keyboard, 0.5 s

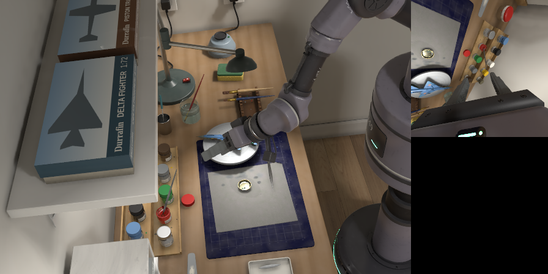R -76 1039 925, -70 69 19, -62 -45 -64, 59. Camera 1277, -7 72 69, 100 10 0

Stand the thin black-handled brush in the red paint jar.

esc
